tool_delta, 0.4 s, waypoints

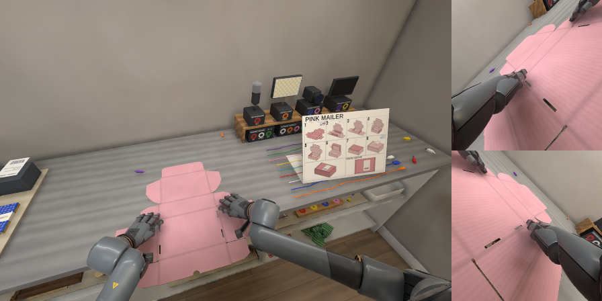R 44 684 390, -1 100 2, -51 -3 86, 27, tips 58 103 74, 33 143 96, 6 151 104, -22 144 97. L -273 686 303, 0 100 3, 3 3 -100, 28, tips 58 -103 74, 33 -143 97, 6 -152 102, -22 -144 97. Base. Camera 1476, 0 64 76, 100 0 0

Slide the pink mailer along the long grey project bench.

R489514508505500498496t500500500i500499501m500493507 L503489505497500499497i500500500m500506506r500500500 B500500500
